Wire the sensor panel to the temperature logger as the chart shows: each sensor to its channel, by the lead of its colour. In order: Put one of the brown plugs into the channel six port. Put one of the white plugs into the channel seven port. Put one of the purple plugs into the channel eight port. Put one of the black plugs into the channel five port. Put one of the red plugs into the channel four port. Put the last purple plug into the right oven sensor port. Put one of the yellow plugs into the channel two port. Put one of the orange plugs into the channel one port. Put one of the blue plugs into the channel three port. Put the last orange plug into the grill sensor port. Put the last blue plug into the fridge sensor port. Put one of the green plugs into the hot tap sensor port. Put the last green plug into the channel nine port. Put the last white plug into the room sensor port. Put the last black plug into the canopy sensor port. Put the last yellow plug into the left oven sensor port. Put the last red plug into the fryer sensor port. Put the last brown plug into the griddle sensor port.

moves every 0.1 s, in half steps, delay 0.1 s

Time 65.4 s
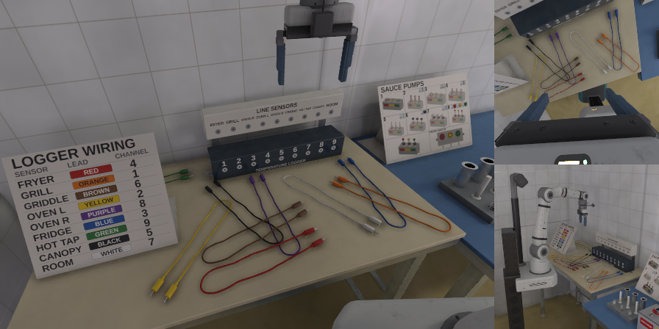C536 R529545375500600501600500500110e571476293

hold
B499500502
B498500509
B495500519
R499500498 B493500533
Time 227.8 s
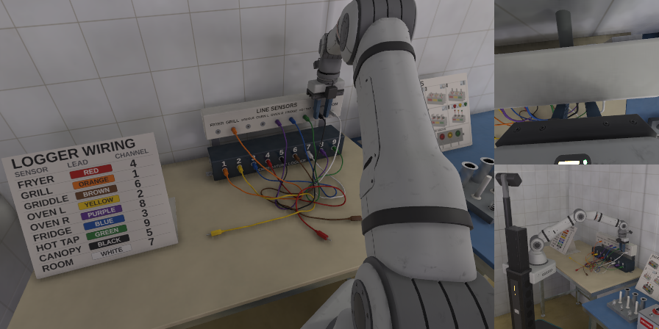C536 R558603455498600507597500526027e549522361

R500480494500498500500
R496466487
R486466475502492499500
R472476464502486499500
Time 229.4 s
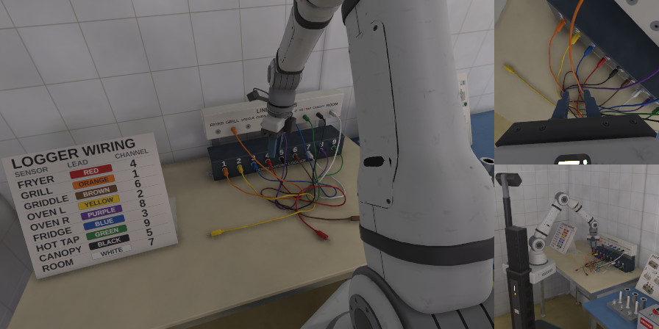C536 R511608404491599506547499588027e530491331

R410532410499456502500
R410532410499454502500
R410536410499456502500
R411538412501456504500
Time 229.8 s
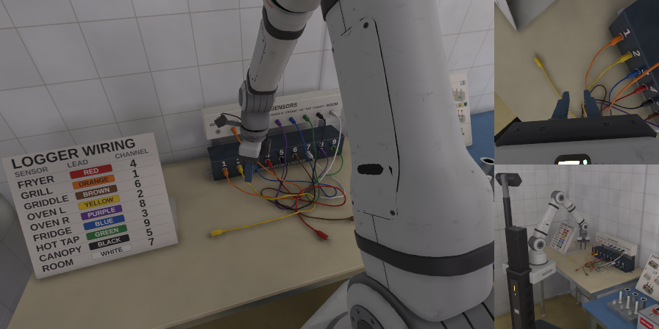C536 R492614385489599502517500599027e522488325

R414546415501458504500
R422552421499460502500
R435556438499466502500
R453552454499474502500
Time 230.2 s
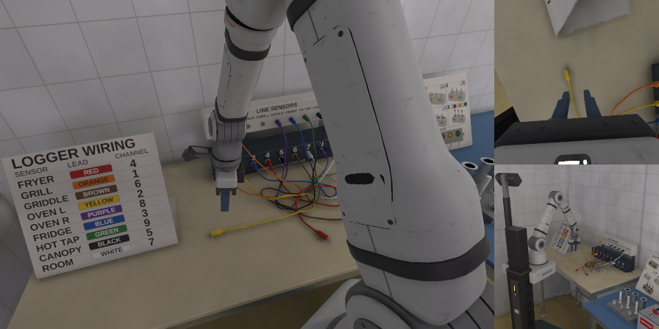C536 R475624368487599499488500599027e512490323

R472544471499484502500
R485532486500492500500
R494516495
hold
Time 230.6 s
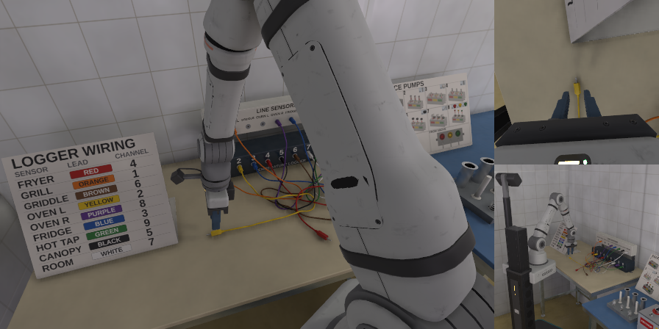C536 R469633363487599497477500597027e504494326

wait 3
R500500500
hold
hold
R501514502500498500500
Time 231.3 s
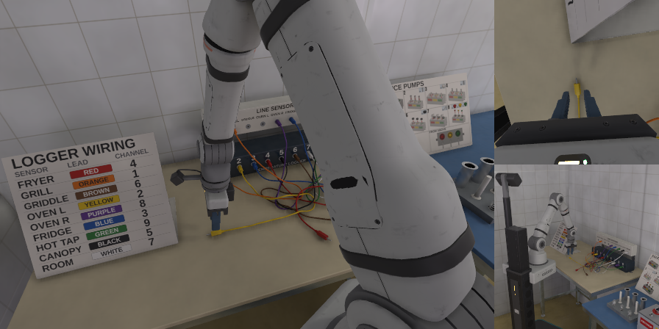C536 R469633363487599497477500597027e504494326

R503530503500496500500
R503542503
R503542503500498500500
R501534502
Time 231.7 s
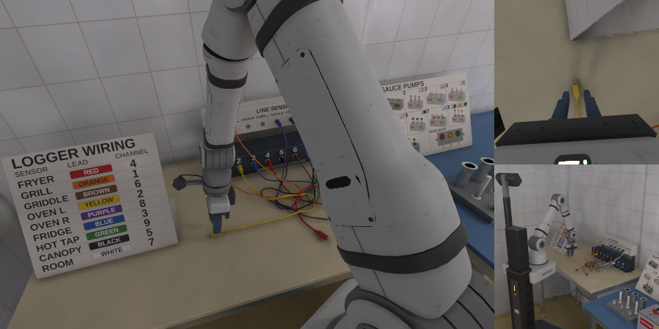C536 R470638363487599497476500597027e502498330

R500526500
hold
hold
hold
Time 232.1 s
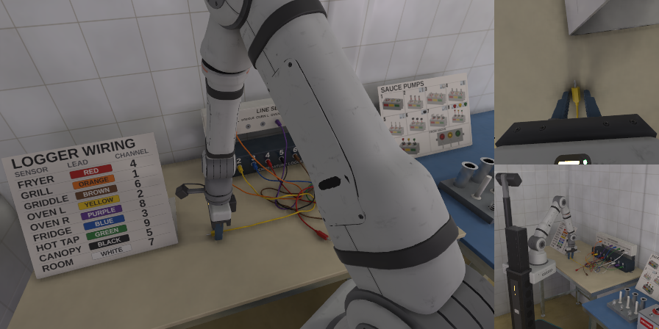C536 R470644364487599497475500597027e500501333

hold
R500500500500500500473
hold
hold
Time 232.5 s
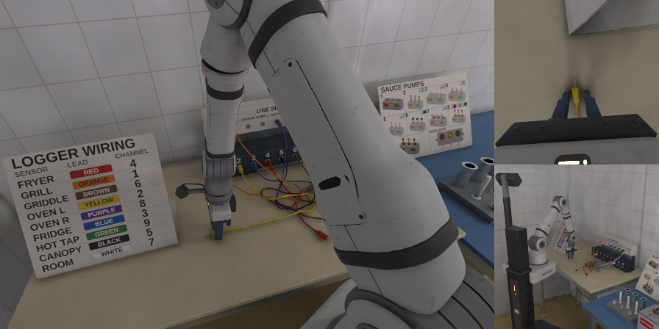C536 R470643364487599497475500597024e500501333

hold
hold
hold
R503480503500502500500
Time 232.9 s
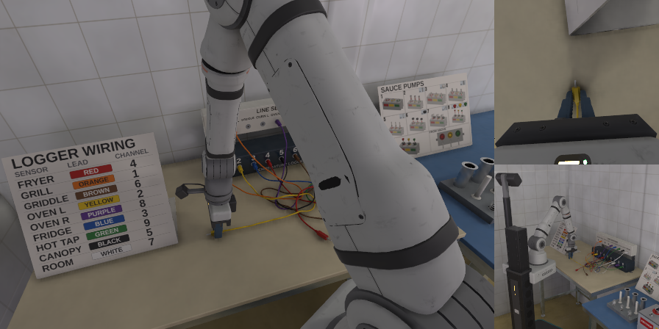C536 R470643364487599497475500597014e500501333

R505460509500508500500
R514438525500520500500
R525428541500534500500
R534418557500546500500
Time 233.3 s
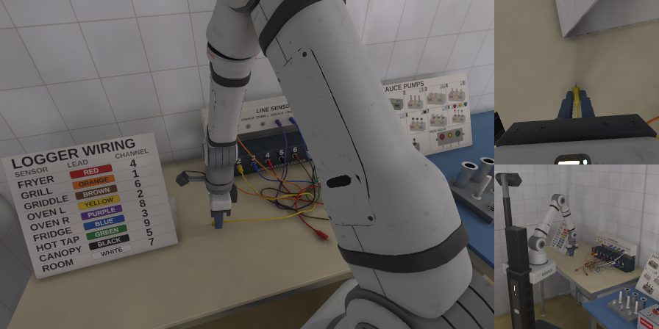C536 R472634367487599498484500599014e504497330

R541412567500554500500
R547414578500558500500
R551422585499560498500
R556434594499562498500
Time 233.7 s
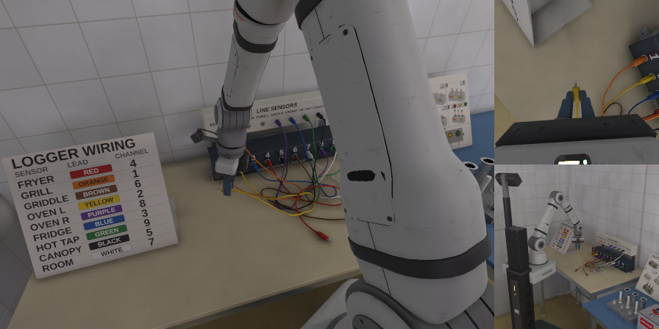C536 R480617381486599503523500597014e514490325

R559444597499562498500
R562452600500560500500
R562456602500560500500
R563460604500560500500
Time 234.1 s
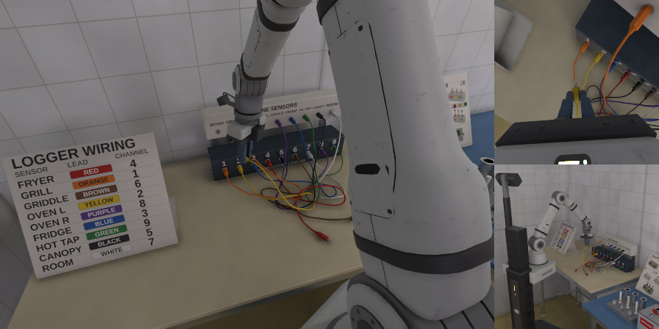C536 R493605401489599508562500579014e521489327

R561464605499560498500
R558476602501558498500
R551488593501556498500
R540504578502546499500
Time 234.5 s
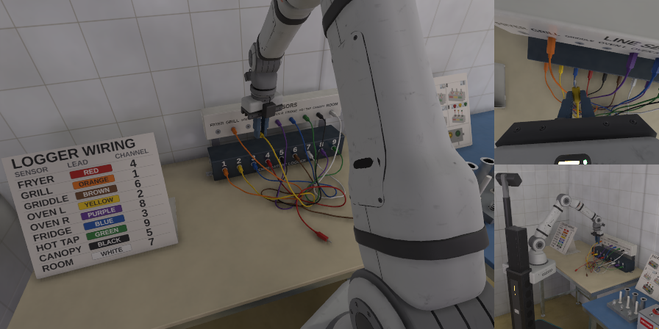C536 R505599422494599511589500546014e525494336

R527518561500534500500
R514524540500520500500
R504524522
R500514508502502499500
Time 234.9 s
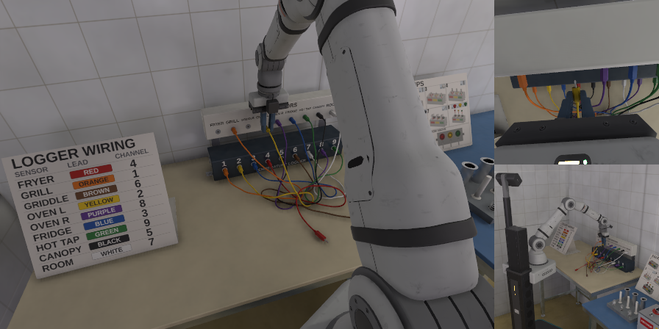C536 R510602434496599512596500526014e527502345

hold
hold
hold
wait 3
R498498509
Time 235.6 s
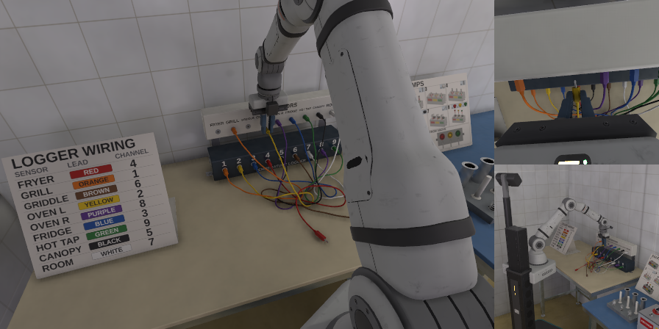C536 R510604434497599513597500526014e526503346

R496496516
R496498520
R496500516
R496500514
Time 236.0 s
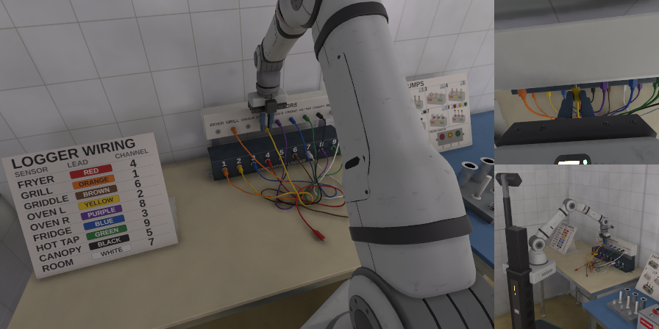C536 R509603437497599513597500526014e526505347

R496498514
R496498516
R495500518
R493500519
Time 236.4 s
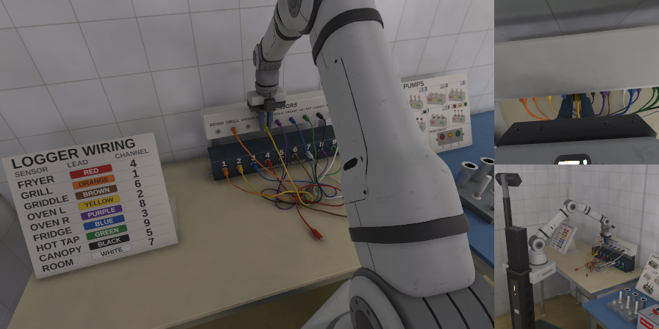C536 R508603440497599512597500526014e525507349

R493500519
R494500521
R494500521502500501500
R495500516
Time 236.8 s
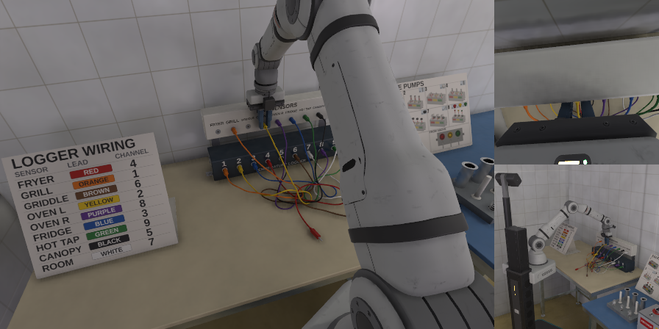C536 R508603442497599511597500526014e525509351

hold
R497500509
R499500502
R500500500
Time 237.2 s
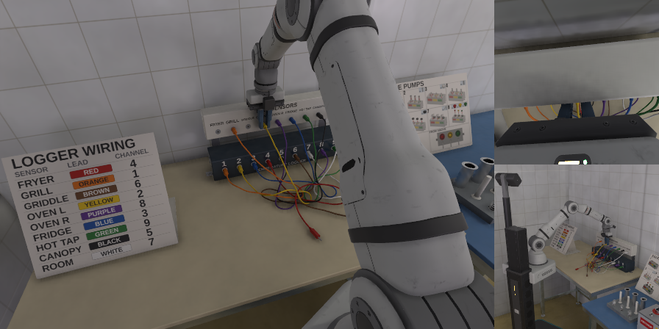C536 R508603442497599511597500526014e525509352

R499500498
hold
hold
hold
R499500498500500500513
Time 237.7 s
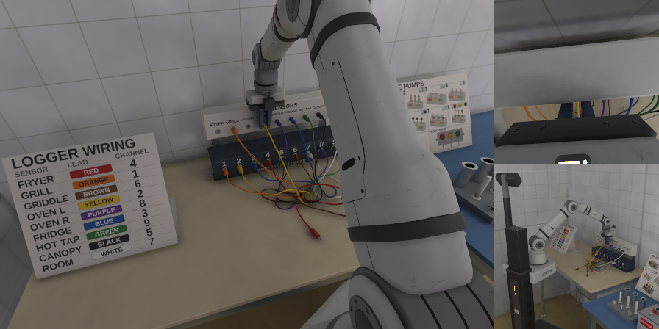C536 R508603442497599513597500526014e525508351

hold
hold
hold
R503488497
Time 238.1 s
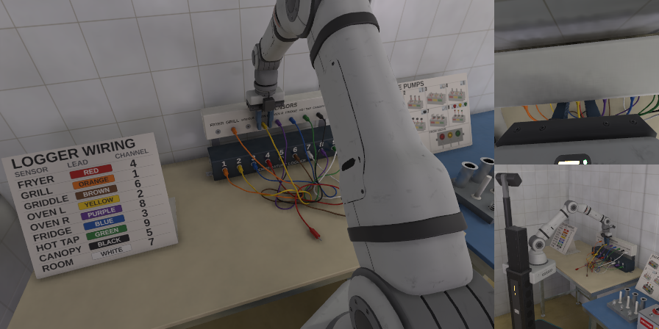C536 R508603442497599513597500526027e525508351

R503472491500504500500
R506464479500512500500
R510470470500522500500
R514482458500538500500
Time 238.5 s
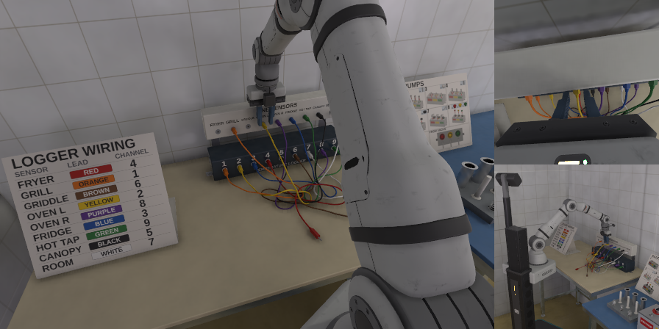C536 R509598439497599513598500520027e526505348

R519494446500552500500
R523504432499564498500
R527512425498574499500
R530520420498578501500
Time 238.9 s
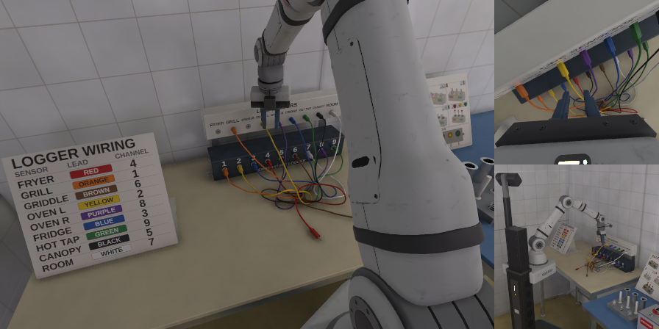C536 R513598427503599513598500482027e527498340

R529526418500580500500
R529530418499580498500
R527530418499582498500
R529532418499582498500
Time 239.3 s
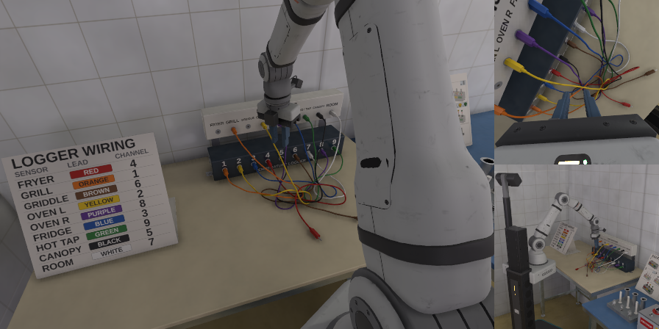C536 R519603411509599510573500432027e528492332

R529532416500580500500
R529534416500580500500
R527534417500580500500
R526534419498580499500
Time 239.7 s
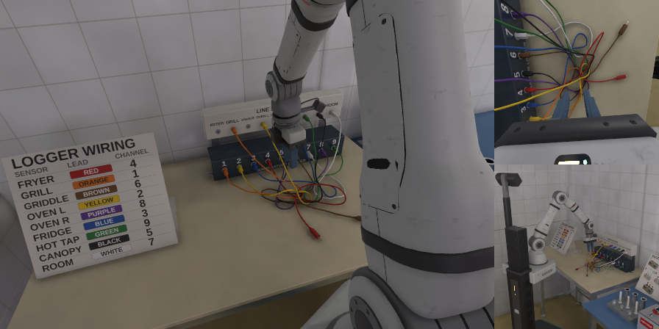C536 R525610394513599504525501403027e529488327

R525534417498580499500
R526536419499582498500
R526536419499582498500
R524538422500580500500
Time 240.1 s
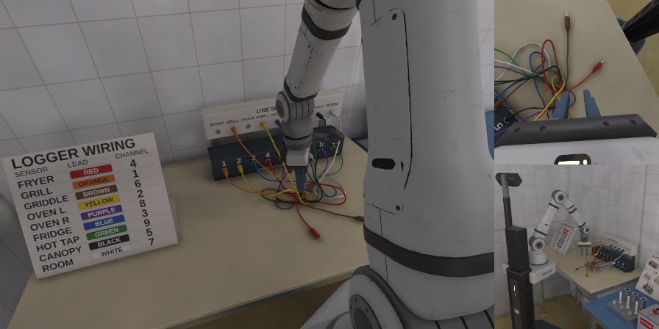C536 R530618377513599496468500405027e531486324

R522542427500578500500
R518544436499570498500
R514544450498560499500
R508538466498544501500
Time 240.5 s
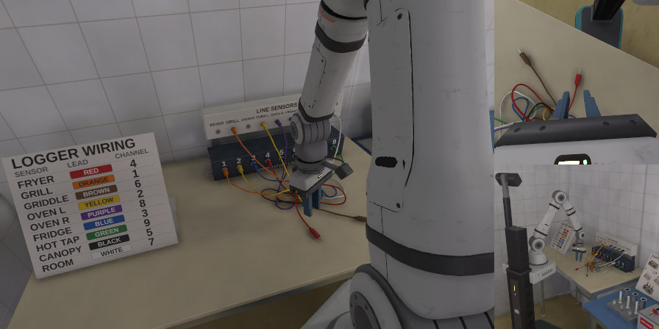C536 R535627363509599490425500434027e534487325

R506532479500528500500
R503522489500514500500
hold
R500502500500500500500
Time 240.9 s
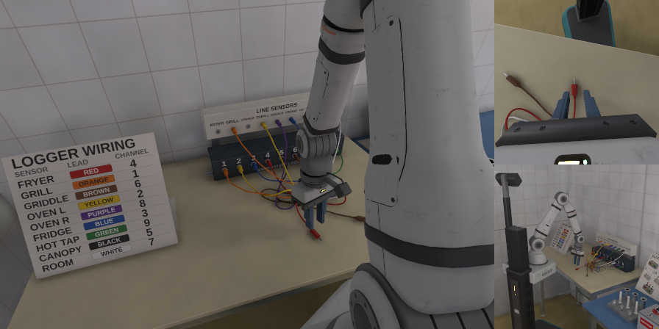C536 R536633359507599488414500449027e535489329

hold
hold
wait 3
R502514506500506500500
R503530510500510500500
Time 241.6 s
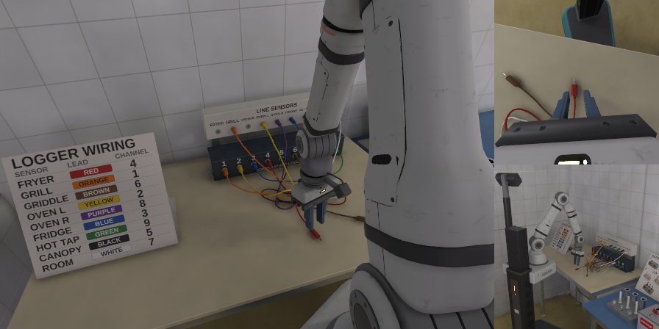C536 R536633359507599488414500449027e535490330

R505542509500510500500
R504542505500508500500
R502536501
R501526502
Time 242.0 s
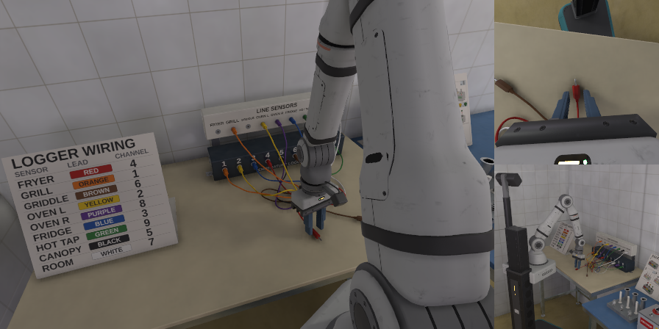C536 R536641361506599487411500454027e535495337

R500514500
hold
hold
hold
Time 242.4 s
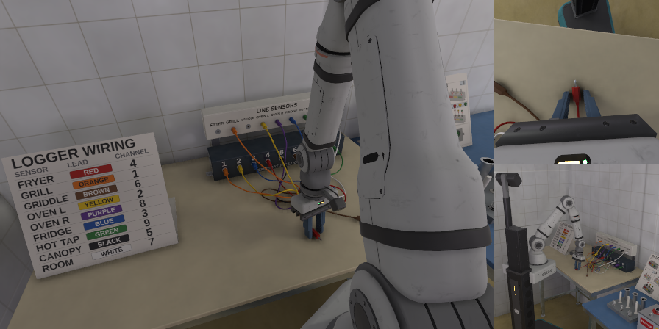C536 R536644361506599487411500454027e535497340

R500498500500500500473
hold
R500500500
hold
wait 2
